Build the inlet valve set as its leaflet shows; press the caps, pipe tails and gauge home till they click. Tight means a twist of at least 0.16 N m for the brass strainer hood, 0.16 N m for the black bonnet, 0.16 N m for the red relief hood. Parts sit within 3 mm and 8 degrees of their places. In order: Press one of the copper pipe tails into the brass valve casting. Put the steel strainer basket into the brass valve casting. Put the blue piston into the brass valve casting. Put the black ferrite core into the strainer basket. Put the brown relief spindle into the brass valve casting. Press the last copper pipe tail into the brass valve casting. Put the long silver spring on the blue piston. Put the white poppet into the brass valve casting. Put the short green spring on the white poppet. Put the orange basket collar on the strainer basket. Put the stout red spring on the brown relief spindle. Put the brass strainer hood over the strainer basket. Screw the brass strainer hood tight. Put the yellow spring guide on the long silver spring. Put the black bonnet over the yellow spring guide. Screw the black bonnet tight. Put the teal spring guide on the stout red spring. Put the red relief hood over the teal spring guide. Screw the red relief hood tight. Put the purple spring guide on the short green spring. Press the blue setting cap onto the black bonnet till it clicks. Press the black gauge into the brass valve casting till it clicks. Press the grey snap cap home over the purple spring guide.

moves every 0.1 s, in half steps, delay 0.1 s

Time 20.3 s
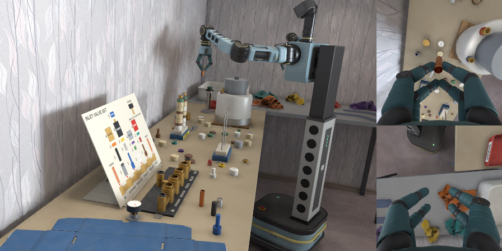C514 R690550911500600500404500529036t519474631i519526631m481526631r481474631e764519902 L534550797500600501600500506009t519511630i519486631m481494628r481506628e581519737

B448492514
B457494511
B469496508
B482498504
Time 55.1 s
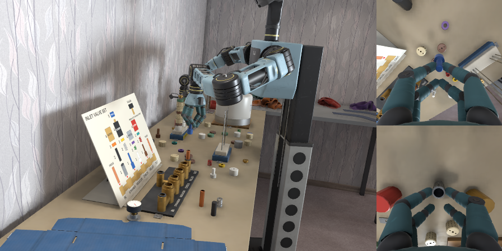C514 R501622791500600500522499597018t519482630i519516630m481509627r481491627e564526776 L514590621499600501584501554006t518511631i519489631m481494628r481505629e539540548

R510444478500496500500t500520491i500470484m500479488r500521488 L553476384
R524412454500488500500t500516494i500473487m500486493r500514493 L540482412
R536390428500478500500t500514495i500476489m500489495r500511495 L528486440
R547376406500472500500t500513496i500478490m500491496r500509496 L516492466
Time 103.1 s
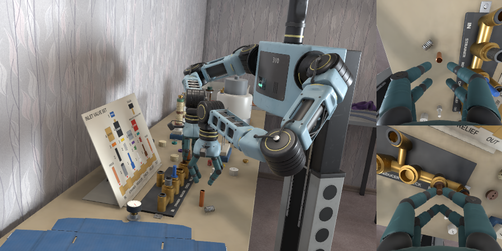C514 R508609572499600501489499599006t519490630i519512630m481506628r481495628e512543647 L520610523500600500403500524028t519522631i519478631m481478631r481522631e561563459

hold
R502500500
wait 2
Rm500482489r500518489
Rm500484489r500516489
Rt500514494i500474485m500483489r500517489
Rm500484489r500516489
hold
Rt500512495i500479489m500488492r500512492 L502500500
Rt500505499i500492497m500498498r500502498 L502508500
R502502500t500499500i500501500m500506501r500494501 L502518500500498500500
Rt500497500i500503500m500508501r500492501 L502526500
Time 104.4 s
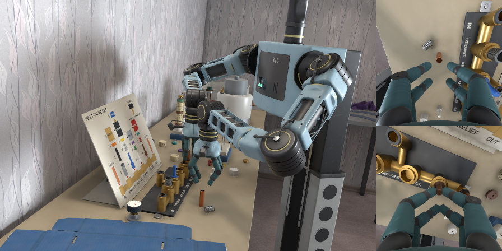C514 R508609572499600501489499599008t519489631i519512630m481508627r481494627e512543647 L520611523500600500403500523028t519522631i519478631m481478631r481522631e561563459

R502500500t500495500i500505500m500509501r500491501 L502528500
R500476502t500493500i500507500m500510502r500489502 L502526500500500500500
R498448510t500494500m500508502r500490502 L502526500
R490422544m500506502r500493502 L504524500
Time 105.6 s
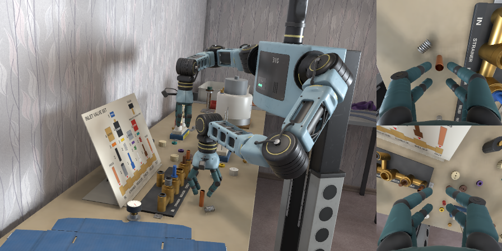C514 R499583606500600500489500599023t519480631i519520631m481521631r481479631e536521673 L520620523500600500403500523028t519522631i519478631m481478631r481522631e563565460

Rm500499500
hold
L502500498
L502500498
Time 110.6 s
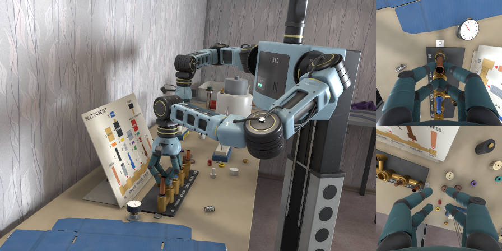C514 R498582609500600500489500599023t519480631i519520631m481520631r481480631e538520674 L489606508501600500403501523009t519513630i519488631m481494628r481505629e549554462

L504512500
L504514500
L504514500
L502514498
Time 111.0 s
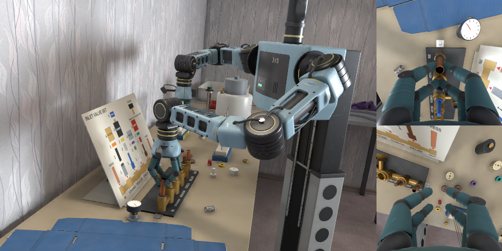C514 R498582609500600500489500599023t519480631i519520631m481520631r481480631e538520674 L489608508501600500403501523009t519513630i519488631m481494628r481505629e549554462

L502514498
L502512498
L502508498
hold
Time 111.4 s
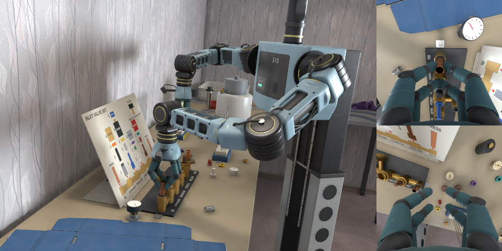C514 R498582609500600500489500599023t519480631i519520631m481520631r481480631e538520674 L489610508501600500403501523009t519513630i519488631m481494628r481505629e550555463

hold
hold
L502500498t500482492i500529483m500522487r500478487
L502506498t500470482i500543464m500536469r500464469
L502512498t500462471i500549446m500543452r500457451
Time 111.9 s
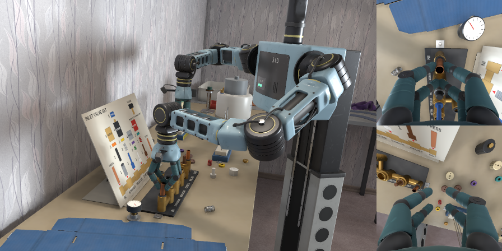C514 R498582609500600500489500599023t519480631i519520631m481520631r481480631e538520674 L489611508501600500403501523008t519513630i519489631m481495628r481505629e550555463

L504516500i500549445m500543451r500457450
L504518500
L502522498t500463473
L502524498500500498500i500549444
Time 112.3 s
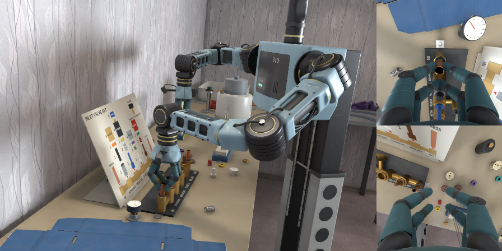C514 R499582609500600500489500599023t519480631i519520631m481520631r481480631e538520674 L489612508501600500403501523007t519512629i519489630m481496628r481504628e550555463

L502524498t500463471i500549446
L502526498
L502528496
hold
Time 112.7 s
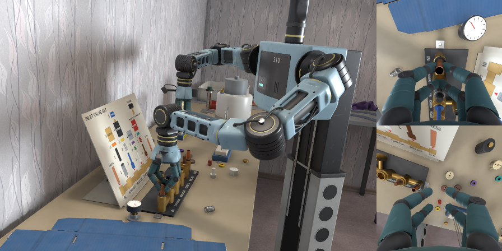C514 R499582609500600500489500599023t519480631i519520631m481520631r481480631e538520674 L489612509501600498403501523007t519512629i519489630m481496628r481504628e549555464

L504526496
L504528496t500464473
hold
hold
L504528496
L504530496
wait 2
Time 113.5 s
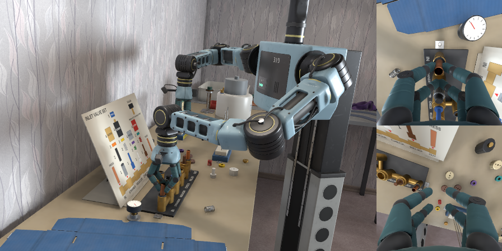C514 R499582609500600500489500599023t519480631i519520631m481520631r481480631e538520674 L488613509501600498403501523007t519511628i519488630m481496628r481504628e549555464

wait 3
L506530496
hold
hold
L506522496
L506516496
L506510496
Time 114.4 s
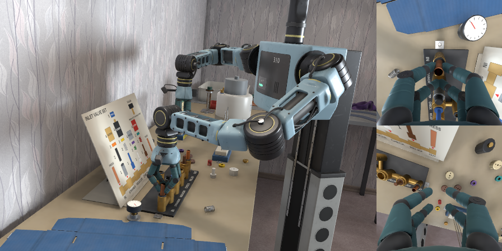C514 R499582609500600500489500599023t519480631i519520631m481520631r481480631e538520674 L488613509501600498403501523007t519511628i519488630m481496628r481504628e549556464

L506504496
L506498496
L506494496
L506494496
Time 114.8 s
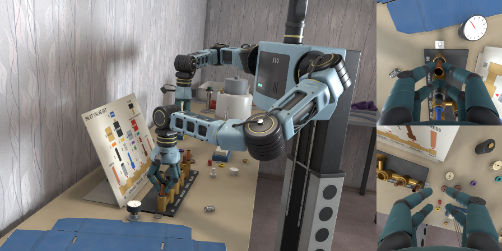C514 R498582609500600500489500599023t519480631i519520631m481520631r481480631e538520674 L488613509502600499403502523007t519511628i519488630m481496628r481504628e549556463

L506494498502500500500
hold
hold
L504498498
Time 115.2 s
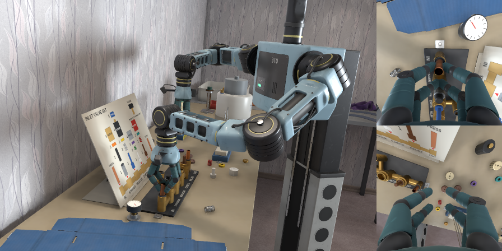C514 R498582609500600500489500599023t519480631i519520631m481520631r481480631e538520674 L488612509502600500403502523007t519511628i519488630m481496628r481504628e550555463

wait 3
L504496498t500468478i500547456m500540460r500460459
L506494496t500485493i500525487m500521487r500479487
Lt500501500i500499500m500499500r500501500
Lt500503500i500497500m500496500r500504500
Lt500504500i500495500m500494500r500506500
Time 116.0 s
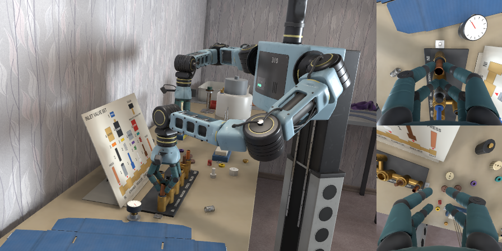C514 R498582609500600500489500599023t519480631i519520631m481520631r481480631e538520674 L489612508502600500403502523012t519514629i519486631m481493629r481507629e550555463

L504496498t500510501i500489500m500485501r500516501
Lt500513502m500484502r500516502
L500494500t500513502i500493500
L500472500t500503501m500492501r500507501
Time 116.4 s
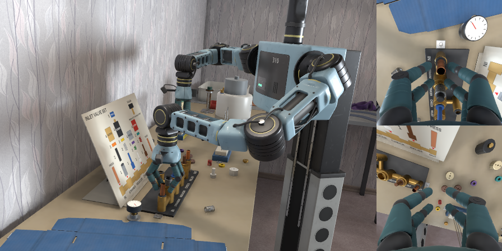C514 R498582609500600500489500599023t519480631i519520631m481520631r481480631e538520674 L489612508502600500403502523034t519527631i519477631m481479630r481521630e550555463

L506448500498504502500t500498501m500496501
L534434500492522516500t500496500
L566438502484542530500
L596462505474562540500
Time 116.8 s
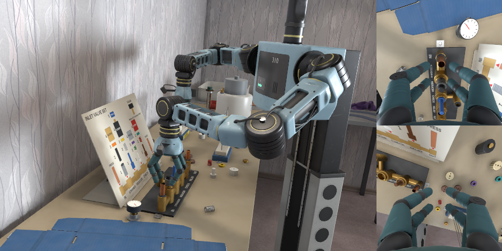C514 R498582609500600500489500599023t519480631i519520631m481520631r481480631e538520674 L492603508495600496405496532033t519525631i519476631m481475631r481524631e551553459

L612490507466572546500
L620518509456578546500
L622534511452578544500
L610544511452568538500e530504480
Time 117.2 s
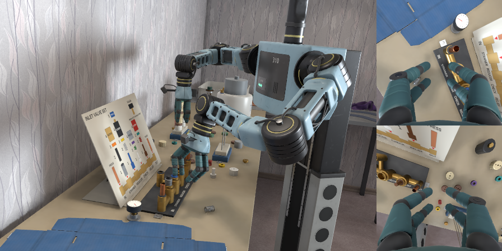C514 R498582609500600500489500599023t519480631i519520631m481520631r481480631e538520674 L508604509466592483428486568033t519525631i519476631m481475631r481524631e560553450

L598546515456558532500e478470496
L584550512460548526500e414424526
L566554504466538520500e384406551
L546558492472526512500e390418567
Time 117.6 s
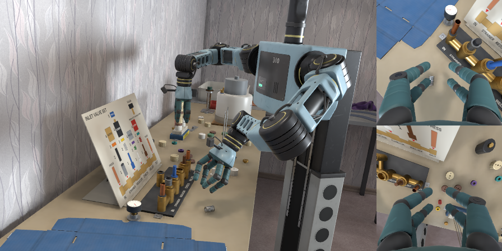C514 R498582609500600500489500599023t519480631i519520631m481520631r481480631e538520674 L522611512445580476453494588033t519525631i519476631m481475631r481524631e552545452

L526552486480514506500e424448560
L514538488e454472544
L508522492
L504512496
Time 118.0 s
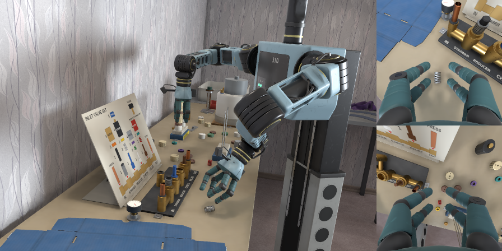C514 R498582609500600500489500599023t519480631i519520631m481520631r481480631e538520674 L525618510441576473459500591033t519525631i519476631m481475631r481524631e543539460

L502506498500500500500
hold
hold
hold
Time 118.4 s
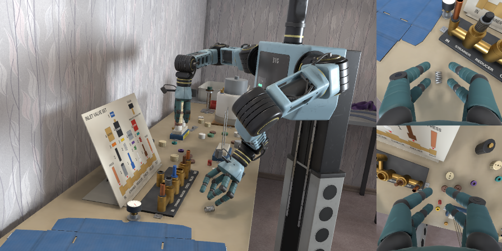C514 R498582609500600500489500599023t519480631i519520631m481520631r481480631e538520674 L525618510441576473459500591033t519525631i519476631m481475631r481524631e542539460

hold
L502506500
L502514500e496504508
L502520500e494504512
L502522500e492502514
L502522500e492502514
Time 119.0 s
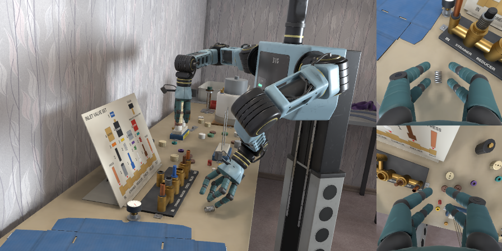C514 R498582609500600500489500599023t519480631i519520631m481520631r481480631e538520674 L525621510441576473459500591033t519525631i519476631m481475631r481524631e542540462

L502524500e494504510
L502522500502498498500e494504512
L502522500e494504512
L502516498
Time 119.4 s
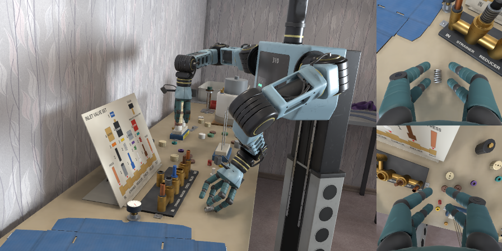C514 R498582609500600500489500599023t519480631i519520631m481520631r481480631e538520674 L525625511442577473458500591033t519525631i519476631m481475631r481524631e541541464

L502510500500500500500
hold
hold
L502500498m500501500
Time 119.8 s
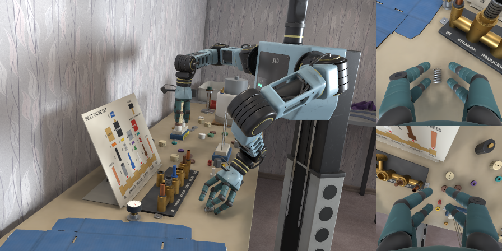C514 R498582609500600500489500599023t519480631i519520631m481520631r481480631e538520674 L525626511442577473458500591033t519525631i519476631m481475631r481524631e540541465

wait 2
Lt500490500i500505500m500510500r500490500
hold
Lt500495500i500505500m500505500r500495500
Lt500496500i500505500m500505500r500496500
Lt500498500i500505500
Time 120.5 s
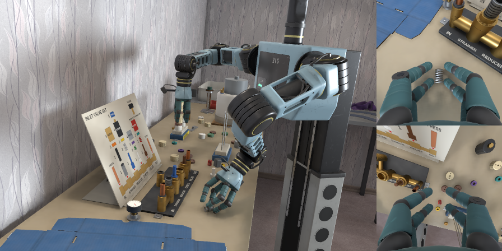C514 R498582609500600500489500599023t519480631i519520631m481520631r481480631e538520674 L525626511442577473458500591020t519517631i519480631m481482631r481517631e540541465

Lt500497499i500504499m500504499r500496499
Lt500490496i500515494m500516493r500484494
Lt500484492i500523488m500526487r500475487
Lr500476488
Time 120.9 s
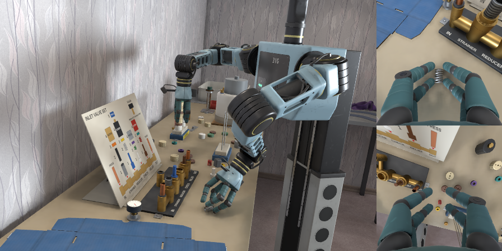C514 R498582609500600500489500599023t519480631i519520631m481520631r481480631e538520674 L525626511442577473458500591004t519510629i519490629m481485631r481514631e540541465

L502496500t500507503i500492504m500501500r500500501
L502482500m500501501r500501501
L502472498t500508504m500501501
L502480498
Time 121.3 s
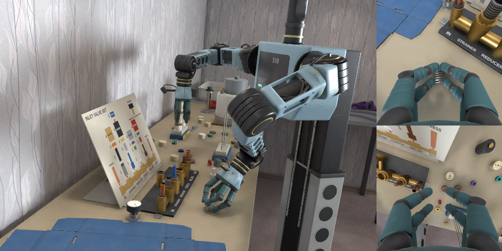C514 R498582609500600500489500599023t519480631i519520631m481520631r481480631e538520674 L525625511442577473458500591007t519512630i519489630m481484631r481516632e540540464

L502496498
L502506500m500503499r500498499
hold
Lm500504499r500497499
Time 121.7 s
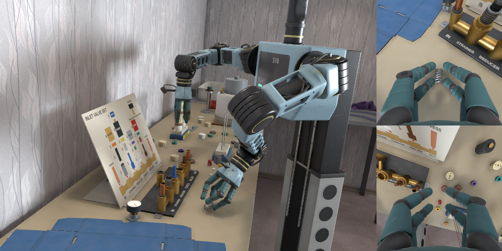C514 R498582609500600500489500599023t519480631i519520631m481520631r481480631e538520674 L525624511442577473458500591013t519515631i519486631m481484632r481516632e540540464

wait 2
Lm500504499r500496499
hold
L502500498
Lm500504498r500495499
hold
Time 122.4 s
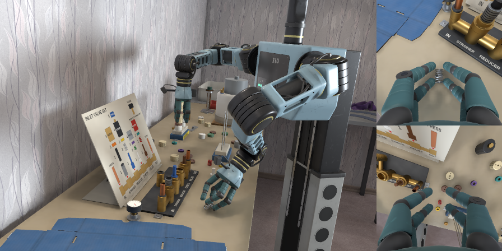C514 R498582609500600500489500599023t519480631i519520631m481520631r481480631e538520674 L525624511442577473458500591013t519515631i519486631m481485632r481516632e540540464

Lm500505498
Lr500495498
Lr500494498
hold
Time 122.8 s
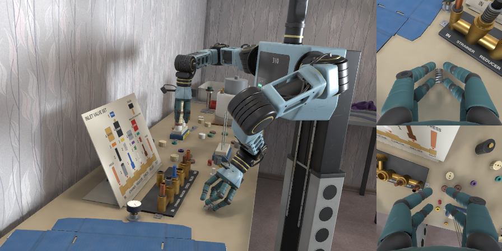C514 R498582609500600500489500599023t519480631i519520631m481520631r481480631e538520674 L525624511442577473458500591013t519515631i519486631m481485631r481516632e540540464

hold
L500478496512496488500r500494498
L498458494524492472500m500506498
L494456490542486452500
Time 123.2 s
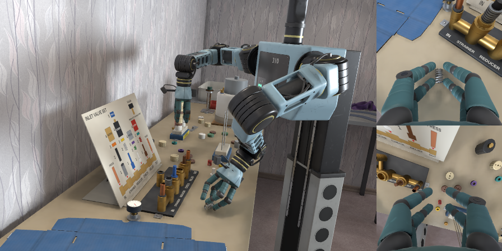C514 R498582609500600500489500599023t519480631i519520631m481520631r481480631e538520674 L525622510446581476456498590013t519515631i519486631m481485631r481515631e541537461

L492470488554482436500r500493498
L490488488562476424500
L486502488566472418500
L482510490566470416500m500507498
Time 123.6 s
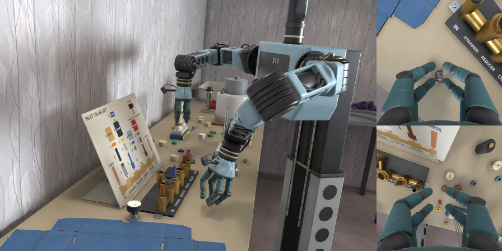C514 R498582609500600500489500599023t519480631i519520631m481520631r481480631e538520674 L525620508483599497445493583013t519515631i519486631m481485631r481515632e550526447

L478514492562468416500r500493497
L478516494554472422500
L482518496544476434500
L490512500532484456500
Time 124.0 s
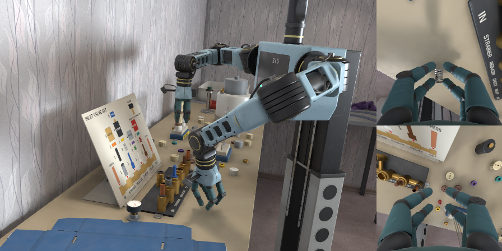C514 R498582609500600500489500599023t519480631i519520631m481520631r481480631e538520674 L523623507524594526430498572013t519515631i519486631m481484631r481515631e552530445

Lm500508497
hold
hold
Lr500492497
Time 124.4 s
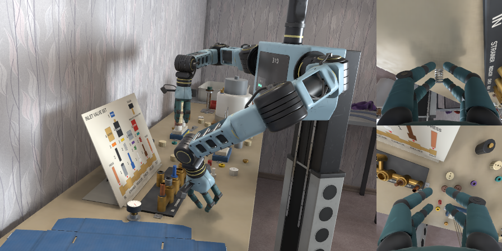C514 R498582609500600500489500599023t519480631i519520631m481520631r481480631e538520674 L522624508532588534427500569013t519515631i519486631m481485631r481515631e552533446

Lm500508497
hold
hold
Lm500509497
Lr500492498
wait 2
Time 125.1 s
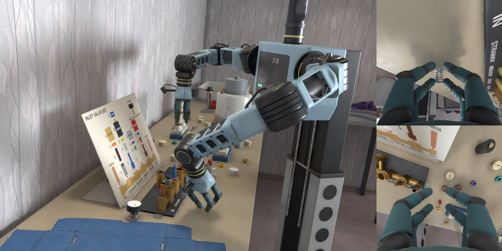C514 R498582609500600500489500599023t519480631i519520631m481520631r481480631e538520674 L522624508532588534427500569013t519515631i519486631m481485631r481515631e552533446

Lr500491497
hold
L502502500m500509497
L502504500
L504506500498502500500
L504506500r500490497
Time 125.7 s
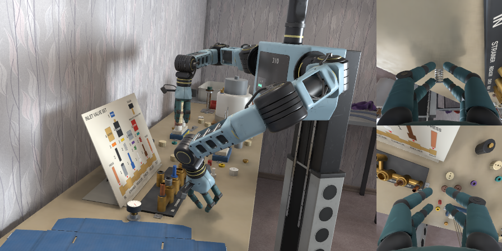C514 R498582609500600500489500599023t519480631i519520631m481520631r481480631e538520674 L522624508532588534427500569013t519515631i519486631m481485631r481515632e552533447

L504508500498500502500
L502508500498500502500r500490496
L502508500
L502508500m500510497
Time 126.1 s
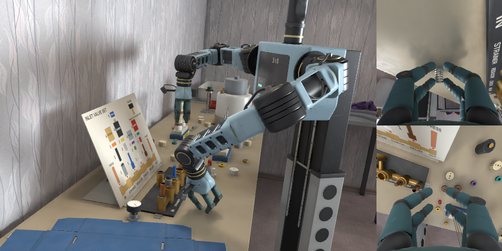C514 R498582609500600500489500599023t519480631i519520631m481520631r481480631e538520674 L522625508532589533428500569013t519515631i519486631m481485631r481515631e552533447

L502508500
hold
hold
hold
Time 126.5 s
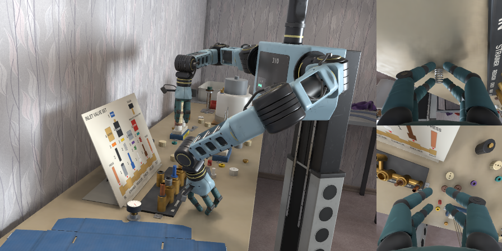C514 R498582609500600500489500599023t519480631i519520631m481520631r481480631e538520674 L522626508532589533428500569013t519515631i519486631m481485631r481515631e551534447

Lt500512500i500488501m500498498r500503498
Lt500513500i500487500m500494498r500507498
Li500488500m500492498r500509498
Lt500507500i500492500m500491499r500509500
Lt500505500i500494500m500492501r500508502
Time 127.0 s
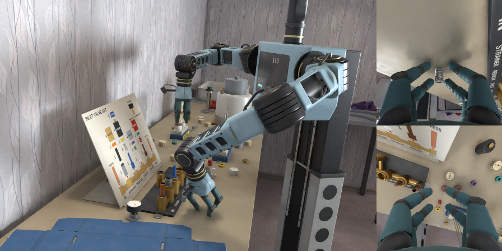C514 R498582609500600500489500599023t519480631i519520631m481520631r481480631e538520674 L522627508532589533428500569035t518526631i519475631m481479630r481521629e551534447

hold
hold
L502496498
L502488498i500501500m500501501r500498500
